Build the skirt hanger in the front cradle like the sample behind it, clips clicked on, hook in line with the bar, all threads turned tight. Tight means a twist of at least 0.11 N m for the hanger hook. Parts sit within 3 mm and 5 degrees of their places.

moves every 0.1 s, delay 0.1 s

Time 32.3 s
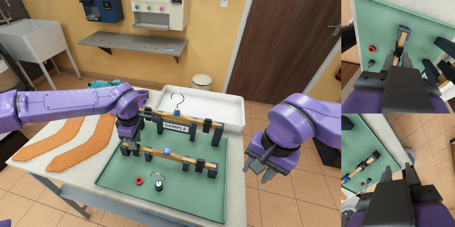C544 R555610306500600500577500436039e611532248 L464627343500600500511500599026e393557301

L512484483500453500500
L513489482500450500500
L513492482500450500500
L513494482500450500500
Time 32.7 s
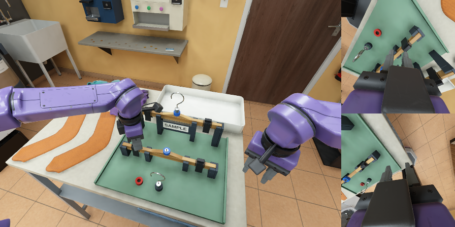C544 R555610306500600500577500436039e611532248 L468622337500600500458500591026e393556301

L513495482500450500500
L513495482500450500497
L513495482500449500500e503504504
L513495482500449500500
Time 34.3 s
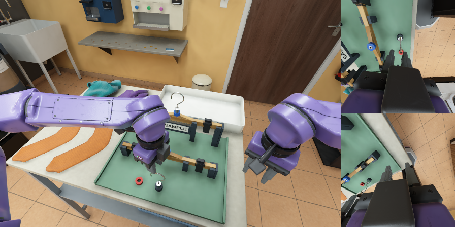C544 R555610306500600500577500436039e611532248 L485617314499600500458500409023e402558308

L504505493500482500500
L502503497
hold
hold
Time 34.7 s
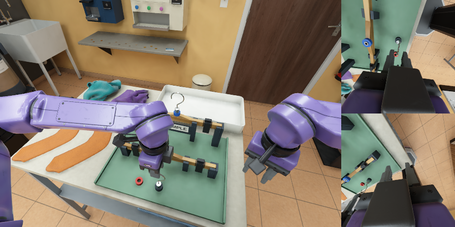C544 R555610306500600500577500436039e611532248 L486618312499600500473500404023e403559309

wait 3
L500515500
L499531500500500499500
L499546499e498524505
L499550499e501527506
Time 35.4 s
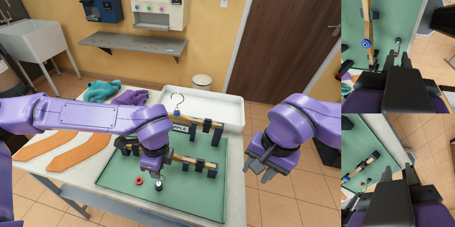C544 R555610306500600500577500436039e611533248 L486624312500600500473500404023e403563310

L499545499
L500536499
L500522500
hold
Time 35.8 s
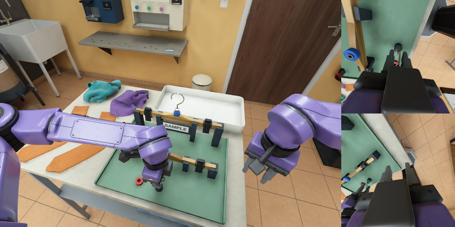C544 R555611306500600500577500436039e611533248 L486639312500600500473500404023e403570311

L500503500
L500501500500501500477
hold
hold
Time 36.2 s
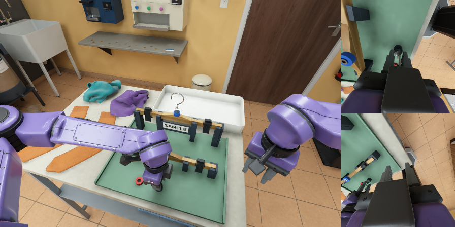C544 R555611306500600500577500436039e611533248 L486641312500600500473500404008e404570311

hold
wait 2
L500489500
L500477500
L501464505
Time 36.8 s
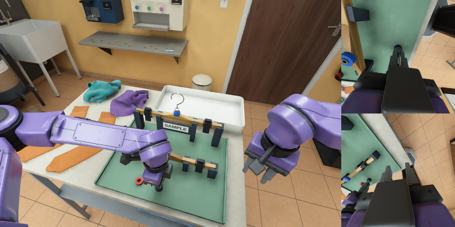C544 R555611306500600500577500436039e611533248 L486638312500600500472500404007e403569311

L503457511
L507455525499499500500
L511456539
L514460550
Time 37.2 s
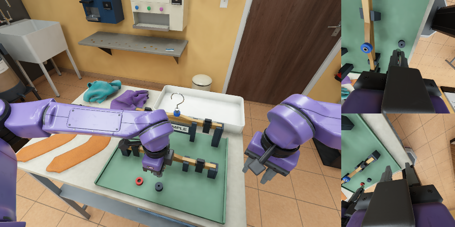C544 R555611306500600500577500436039e611533248 L488624319500600500473500404007e405562311

L515467553
L513483545
L509499532
L504507517
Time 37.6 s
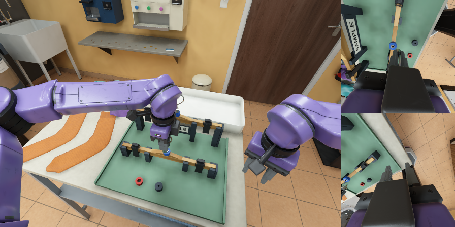C544 R555611306500600500577500436039e611533248 L492616334500600499473499404007e411558312

L501506508
hold
hold
hold
hold
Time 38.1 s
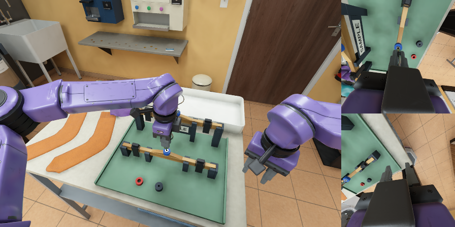C544 R555611306500600500577500436039e611533248 L493618336500600500473500404007e412559313

hold
L501503499
L501506499501500500500
L501509499
L501510500
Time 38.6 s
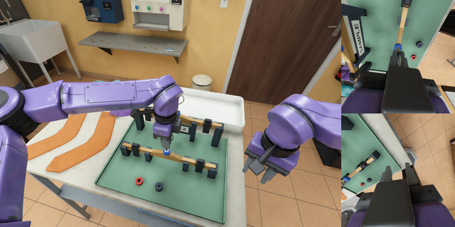C544 R555611306500600500577500436039e611533248 L493619336500600500473500404007e412560313

L500509500
L500506500
L500503500
hold
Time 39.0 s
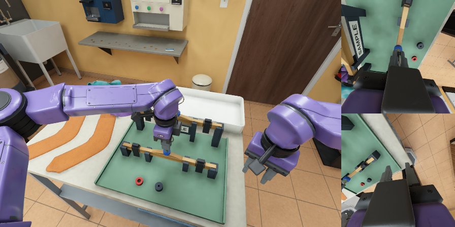C544 R555611306500600500577500436039e611533248 L493621336501600500473501404007e412561313

hold
L500502500500522501500
L500502500500543501500
L500502500500561501500
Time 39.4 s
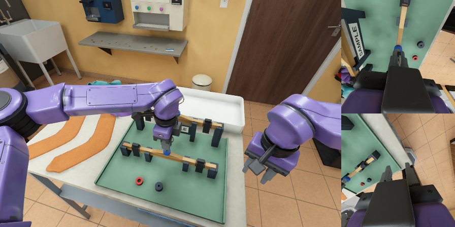C544 R555611306500600500577500436039e611533248 L493621336500600500456500410007e412560313

L500502500500567500500
L500502500500569500500
L500502500500569500500
L500502500500569500500
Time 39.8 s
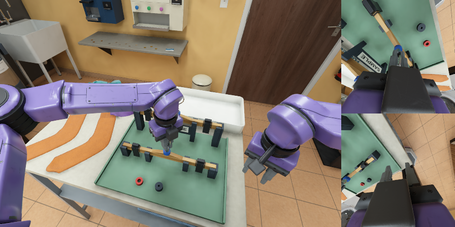C544 R555611306500600500577500436039e611533248 L493621336500600500406500466007e413557313

L500502500500569500500
L500502500500569500500
L500502500500569500500
L500501500500569500500
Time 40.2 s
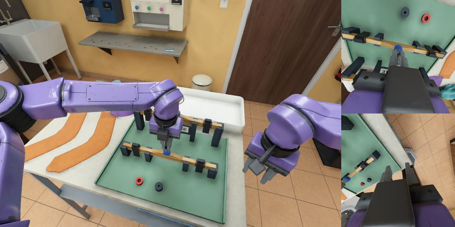C544 R555611306500600500577500436039e611533248 L493621336500600500410500543007e414555312

L500501500500569500500
L500501500500569500500e500499499
L500501500500569500500
L500501500500569500500
